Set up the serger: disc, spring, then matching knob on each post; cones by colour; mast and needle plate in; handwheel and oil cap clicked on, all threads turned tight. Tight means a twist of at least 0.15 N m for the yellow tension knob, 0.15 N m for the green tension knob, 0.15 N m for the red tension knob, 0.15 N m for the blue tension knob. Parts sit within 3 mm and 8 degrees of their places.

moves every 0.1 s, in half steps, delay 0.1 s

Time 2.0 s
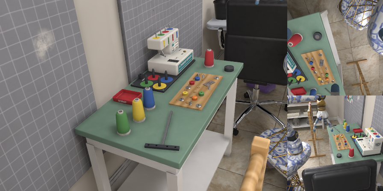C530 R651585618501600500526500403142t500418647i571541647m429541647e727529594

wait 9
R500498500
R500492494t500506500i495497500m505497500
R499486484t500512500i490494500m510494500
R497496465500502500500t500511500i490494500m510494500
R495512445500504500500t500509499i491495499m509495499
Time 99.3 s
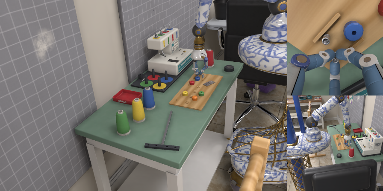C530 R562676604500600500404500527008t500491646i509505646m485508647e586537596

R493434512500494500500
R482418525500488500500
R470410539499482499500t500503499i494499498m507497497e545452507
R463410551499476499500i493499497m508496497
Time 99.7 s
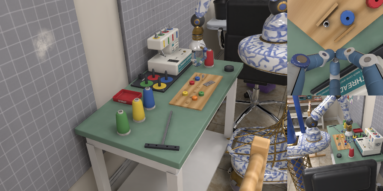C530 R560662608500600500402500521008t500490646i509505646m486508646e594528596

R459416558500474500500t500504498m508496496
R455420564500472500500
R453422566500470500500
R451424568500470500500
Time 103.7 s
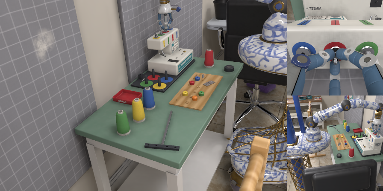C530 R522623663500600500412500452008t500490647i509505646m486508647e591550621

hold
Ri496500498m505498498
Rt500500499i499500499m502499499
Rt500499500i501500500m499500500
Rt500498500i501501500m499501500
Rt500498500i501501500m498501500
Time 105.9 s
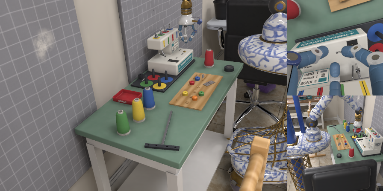C530 R551636621499600500403500477026t500479646i518510646m482510647e607518600

R552568427500516500500
R550572431500514500500
R547574434499512499500
R540574443499510499500
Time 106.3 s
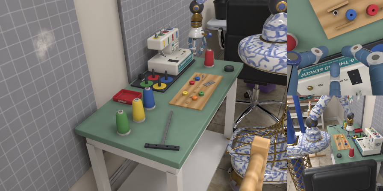C530 R560649607499600500401499486026t500479646i518510646m482510647e604519596

R531568457500508500500
R518556475500506500500
R507542490
R501522499
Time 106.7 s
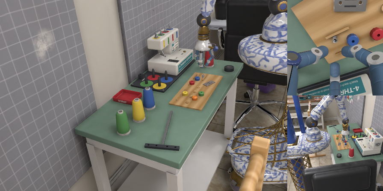C530 R567664598500600500400500493026t500479646i518510646m482510647e594526592

hold
R500500500
hold
hold
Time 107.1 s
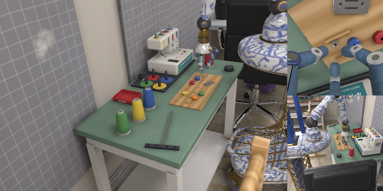C530 R567666598500600500400500493026t500479646i518510646m482510647e594527593

R500508500
R500518500
R500528500
R500532500
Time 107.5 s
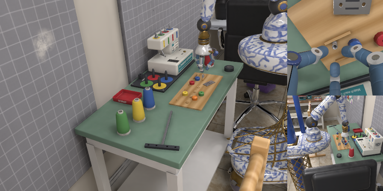C530 R567669598500600500400500493026t500479646i518510646m482510647e592529593

R500534500
R500532500
R500526500
R500518500
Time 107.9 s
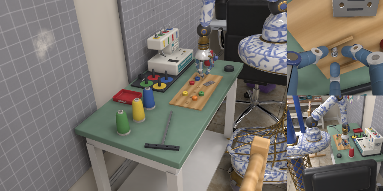C530 R567676598500600500400500493026t500479646i518510646m482510647e588534593

R500508500
hold
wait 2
Rt500502500i498499500m503499500
Rt500504500i496498500m505498500
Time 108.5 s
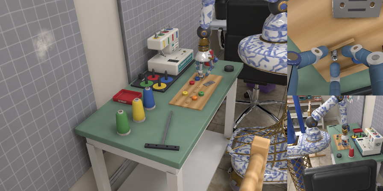C530 R567678598500600500400500493026t500479646i518510646m482510647e586536594

Rt500504500
Rt500504500i496498500m505497500
Rt500499500i496498500m504497500
Rt500499500i496498500m505497500
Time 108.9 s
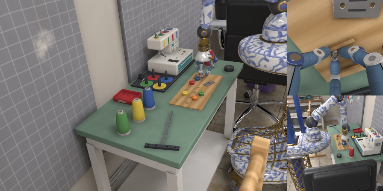C530 R567678598500600500400500493017t500482647i514508647m487508647e586536594

Ri496497500m505497500
Ri496497500m505497500
Ri495497500m501499500
Rt500503499i497498498m504498497
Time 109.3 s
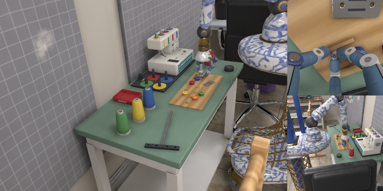C530 R567678598500600500400500493011t500481647i510506647m491505648e586536594

Rt500506497i494496495m508496495
Rt500507497
Ri495498497m506497497
hold
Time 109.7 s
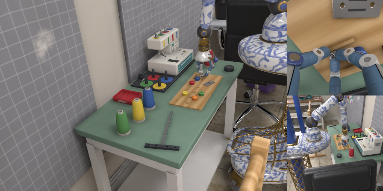C530 R567678598500600500400500493008t500481647i508504645m492504646e586536594

R500498500i496498498
R500484500
R499466501
R494450514500498500500
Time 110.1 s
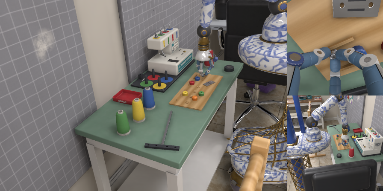C530 R567676598500600500400500493007t500483646i508505645m493505646e587535593

R486440526500496500500
R477432546500492500500
R470426561500490500500
R464424572500490500500
